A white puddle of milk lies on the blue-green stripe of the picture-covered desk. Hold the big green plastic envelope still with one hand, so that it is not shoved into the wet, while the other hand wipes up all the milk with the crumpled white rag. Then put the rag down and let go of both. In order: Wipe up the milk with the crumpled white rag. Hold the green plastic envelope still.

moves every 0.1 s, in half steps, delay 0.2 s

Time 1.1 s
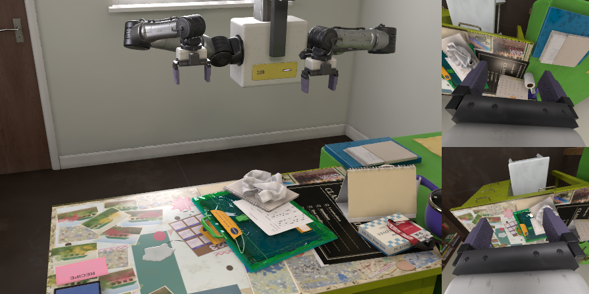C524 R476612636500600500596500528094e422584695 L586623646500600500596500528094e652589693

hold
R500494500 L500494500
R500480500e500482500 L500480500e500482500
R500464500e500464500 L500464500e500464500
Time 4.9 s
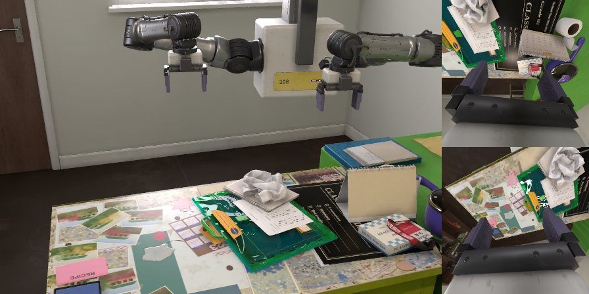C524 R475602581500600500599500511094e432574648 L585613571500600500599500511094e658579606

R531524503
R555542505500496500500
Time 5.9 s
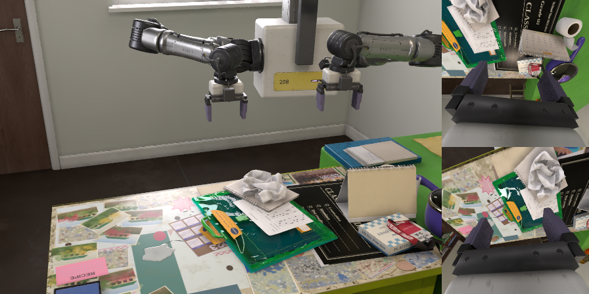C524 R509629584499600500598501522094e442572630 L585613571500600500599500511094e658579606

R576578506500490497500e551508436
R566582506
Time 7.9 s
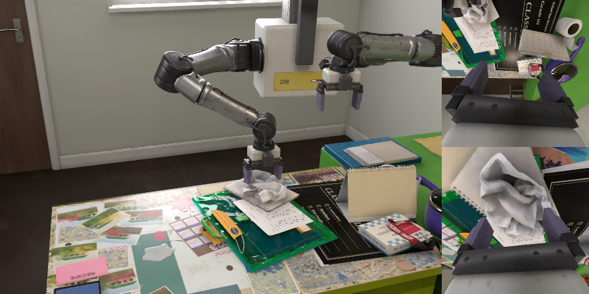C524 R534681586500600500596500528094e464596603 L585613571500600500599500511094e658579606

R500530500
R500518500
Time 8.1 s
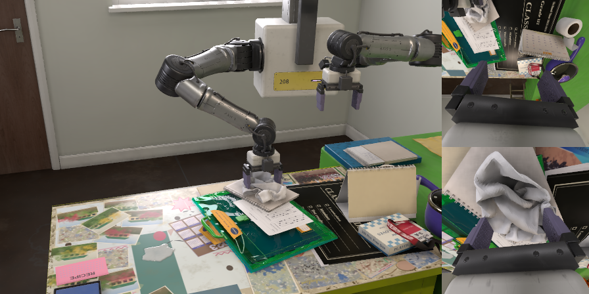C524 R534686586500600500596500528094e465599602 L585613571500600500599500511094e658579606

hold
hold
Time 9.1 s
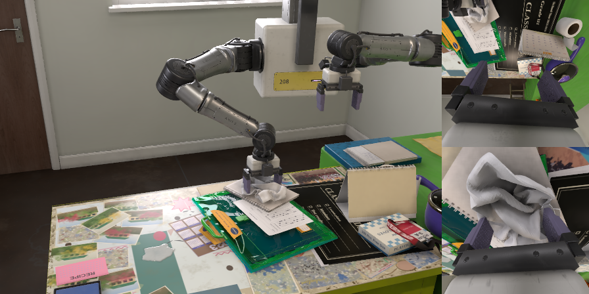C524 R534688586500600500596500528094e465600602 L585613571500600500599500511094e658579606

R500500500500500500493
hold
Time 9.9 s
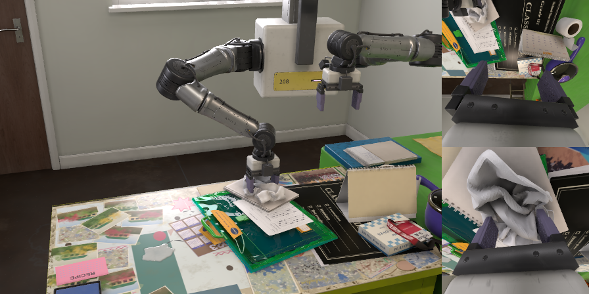C524 R534688586500600500596500528069e465600602 L585613571500600500599500511094e658579606

R500500500500500500493
R500500500500500500493
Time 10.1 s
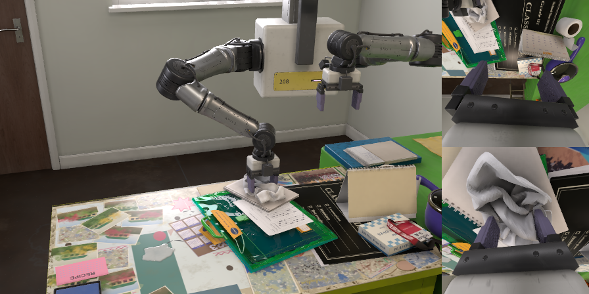C524 R534688586500600500596500528062e465600602 L585613571500600500599500511094e658579606

R500500500500500500493
R500500500500500500493
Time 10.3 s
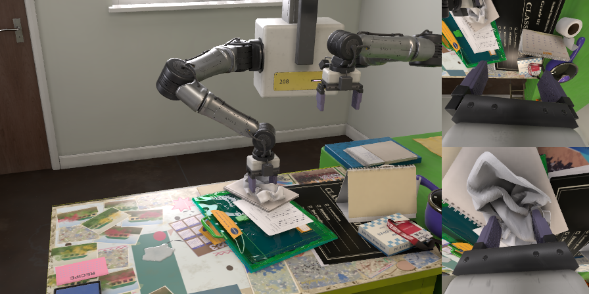C524 R534688586500600500596500528055e465600602 L585613571500600500599500511094e658579606

R500500500500500500493
R500500500500500500493
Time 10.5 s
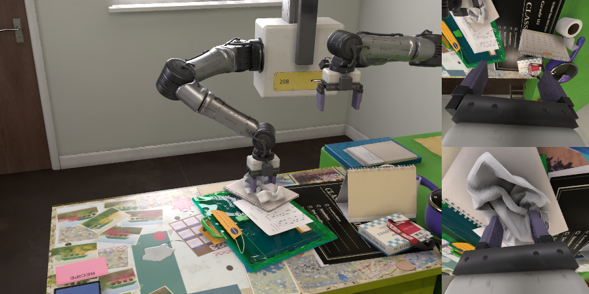C524 R534688586500600500596500528048e465600602 L585613571500600500599500511094e658579606

R500500500500500500493
R500500500500500500493
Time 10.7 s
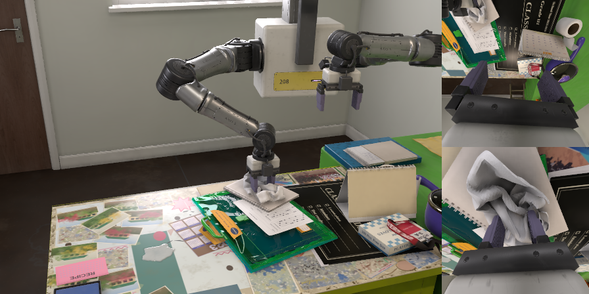C524 R534688586500600500596500528041e465600602 L585613571500600500599500511094e658579606

R500500500500500500493
R500500500500500500493
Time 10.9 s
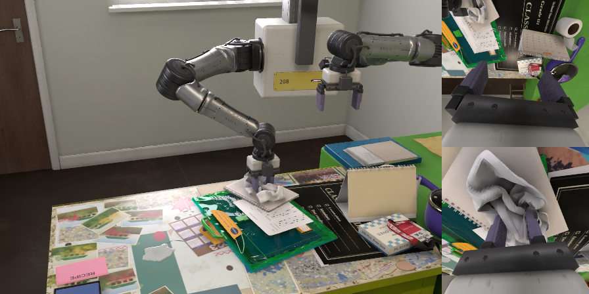C524 R534688586500600500596500528034e465600602 L585613571500600500599500511094e658579606

R500500500500500500493
R500500500500500500493
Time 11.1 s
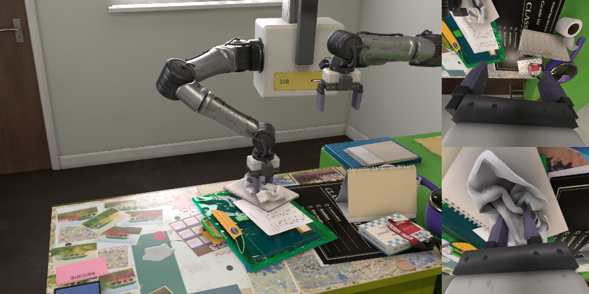C524 R534688586500600500596500528027e465600602 L585613571500600500599500511094e658579606

R500500500500500500493
R500500500500500500493
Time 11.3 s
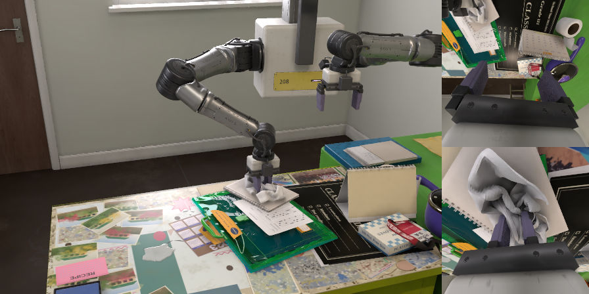C524 R534688586500600500596500528020e465600602 L585613571500600500599500511094e658579606

R500500500500500500493
R500500500500500500495
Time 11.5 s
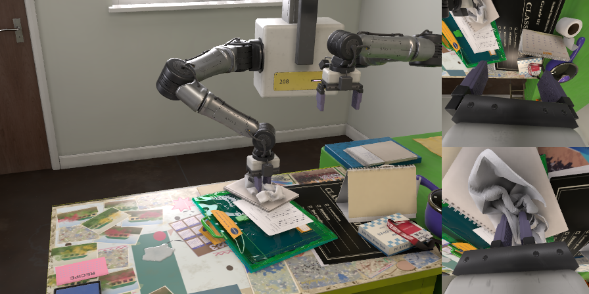C524 R534688586500600500596500528013e465600602 L585613571500600500599500511094e658579606

R500500500500500500496
R500500500500500500497
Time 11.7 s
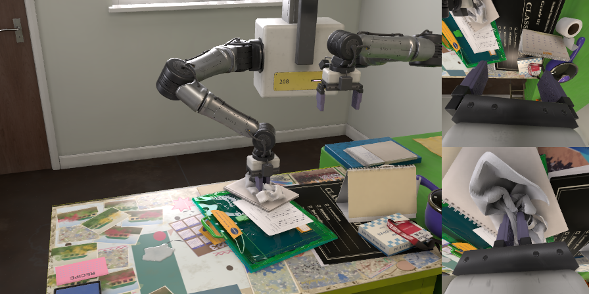C524 R534688586500600500596500528007e465600602 L585613571500600500599500511094e658579606

hold
hold
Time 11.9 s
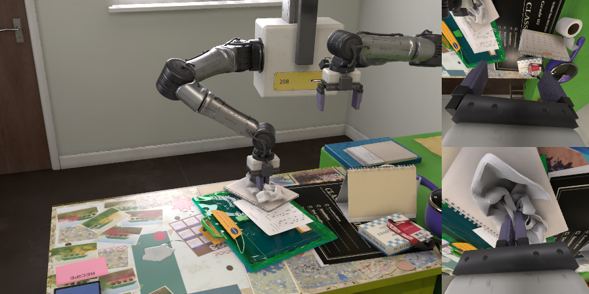C524 R534688586500600500596500528004e465600602 L585613571500600500599500511094e658579606

hold
R500492500
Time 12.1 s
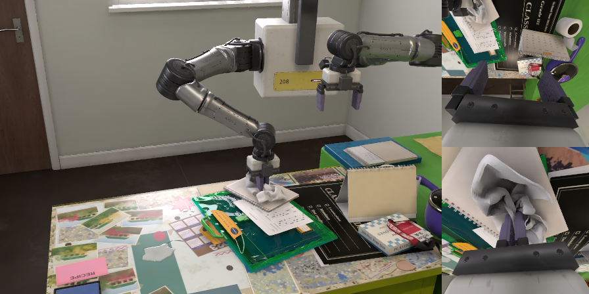C524 R534688586500600500596500528004e465600602 L585613571500600500599500511094e658579606

R500476500
R500452500
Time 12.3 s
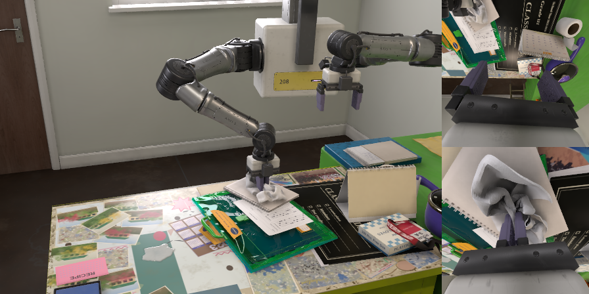C524 R534687586500600500596500528004e465600602 L585613571500600500599500511094e658579606

R500426500
R494410499e481446518
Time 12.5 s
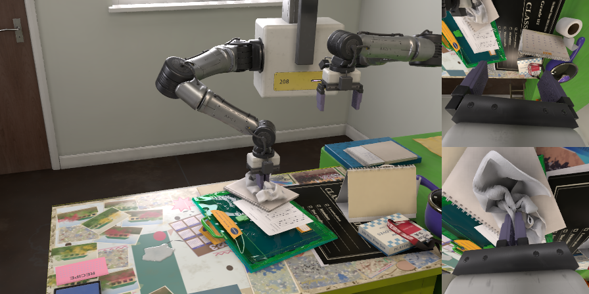C524 R534683586500600500596500528004e464597603 L585613571500600500599500511094e658579606

R485404497e476442524
R465412492503500500500
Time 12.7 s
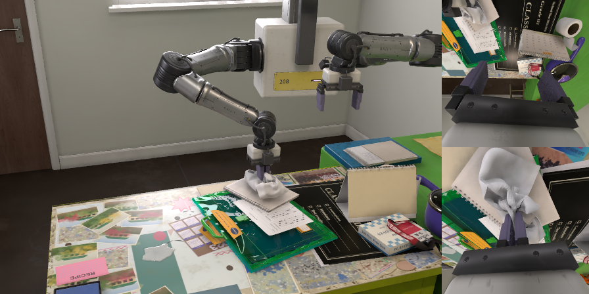C524 R533673586500600499596500528004e462592605 L585613571500600500599500511094e658579606

R439430485
R417456482
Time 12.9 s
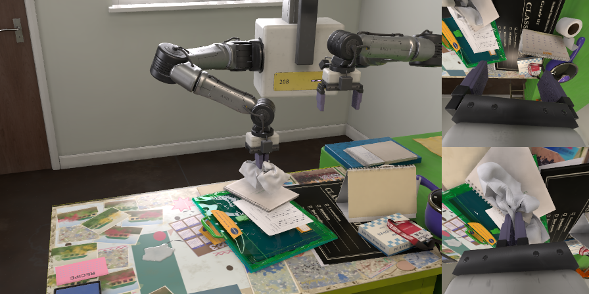C524 R530663585500600500596500528004e458586608 L585613571500600500599500511094e658579606

R404480479
R400496477e440512563
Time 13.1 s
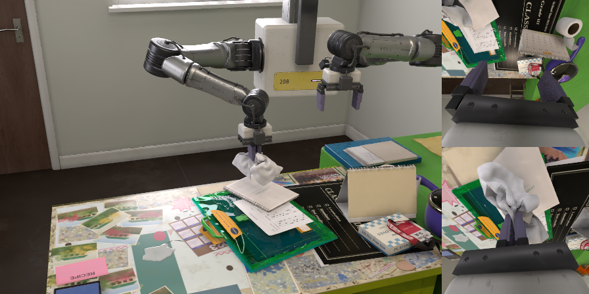C524 R521658583500600501596500528004e451585615 L585613571500600500599500511094e658579606

R399502476e449510561
R399504476e453510560
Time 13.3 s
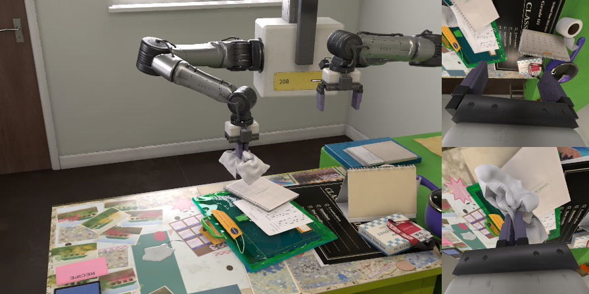C524 R511657581500600501596499528004e444587622 L585613571500600500599500511094e658579606

R397504477
R397502477
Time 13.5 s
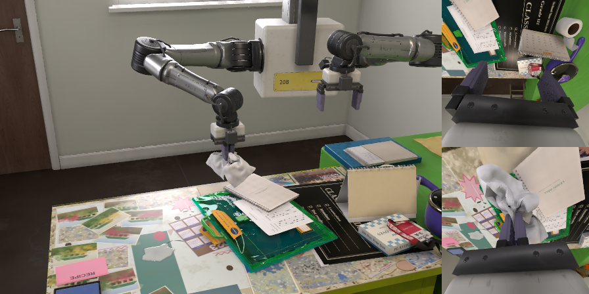C524 R500657578500600501596499528004e439588628 L585613571500600500599500511094e658579606

R399504476
R400504477
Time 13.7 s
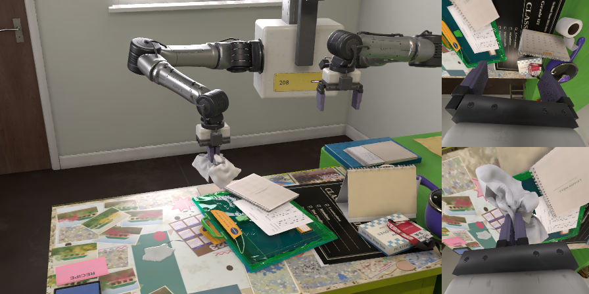C524 R489657576500600501596499528004e435590634 L585613571500600500599500511094e658579606

R400504477
R402502476
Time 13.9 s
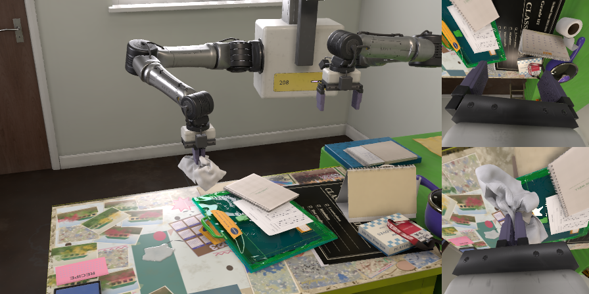C524 R478658573500600501596499528004e432592638 L585613571500600500599500511094e658579606

R406502478
R419502482
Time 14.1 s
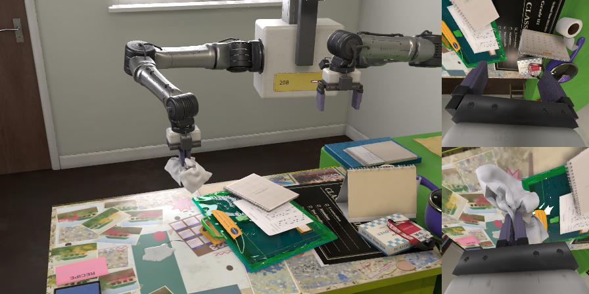C524 R467658571500600501596499528004e431594642 L585613571500600500599500511094e658579606

R443502487
R468502492
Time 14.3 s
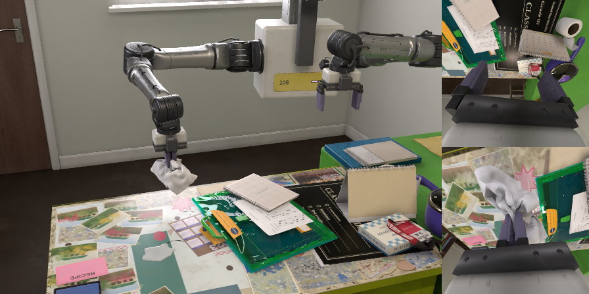C524 R458658569500600501596499528004e430595644 L585613571500600500599500511094e658579606

R488500497
hold
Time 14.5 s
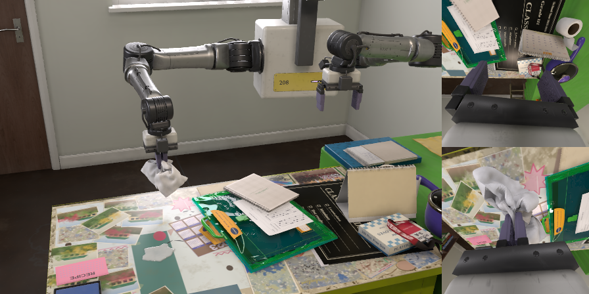C524 R454659568500600501596500528004e430596644 L585613571500600500599500511094e658579606

R502500499
hold
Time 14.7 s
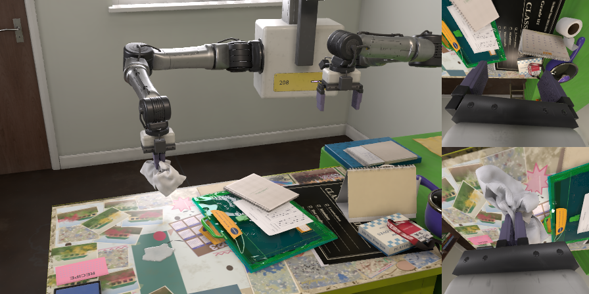C524 R453659568500600501596500528004e430596644 L585613571500600500599500511094e658579606

hold
hold
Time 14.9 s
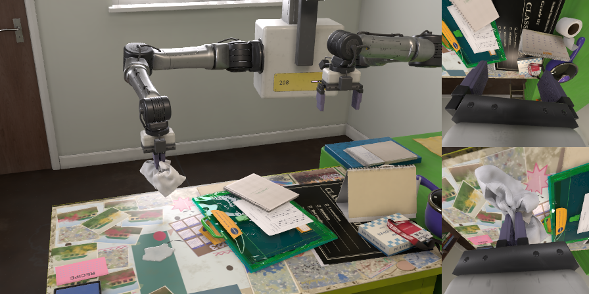C524 R454659568500600501596500528004e430596644 L585613571500600500599500511094e658579606

hold
hold
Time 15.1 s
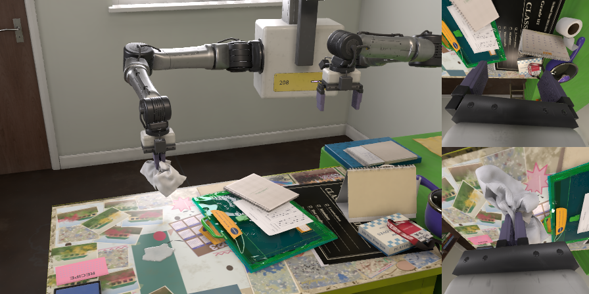C524 R454659568500600501596500528004e430596644 L585613571500600500599500511094e658579606

hold
hold
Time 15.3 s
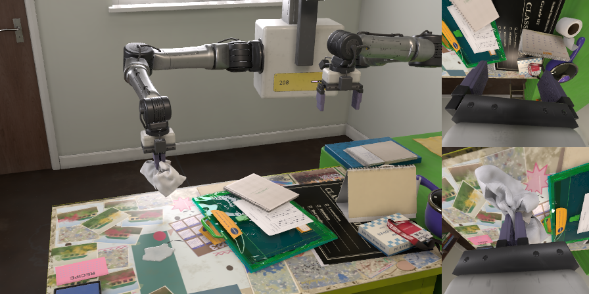C524 R454659568500600501596500528004e430596644 L585613571500600500599500511094e658579606

hold
hold
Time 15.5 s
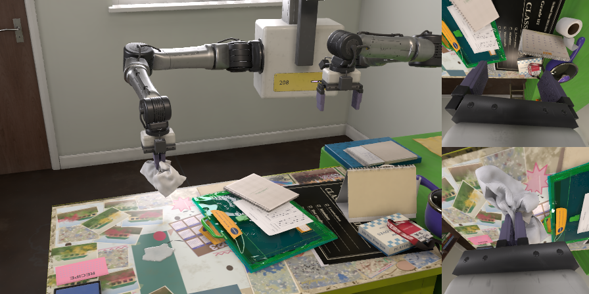C524 R454659568500600501596500528004e430596644 L585613571500600500599500511094e658579606

B501501500
B507502497
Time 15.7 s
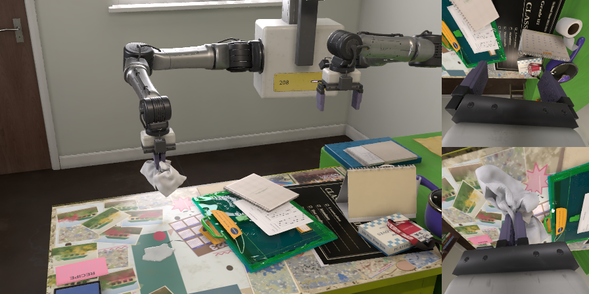C524 R454659568500600501596500528004e430596644 L585613571500600500599500511094e658579606

B518503493
B532505489
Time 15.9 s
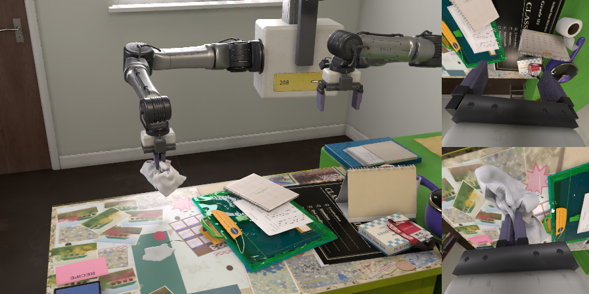C524 R454659568500600501596500528004e430596643 L585613571500600500599500511094e658579604

B543508485
B552511482
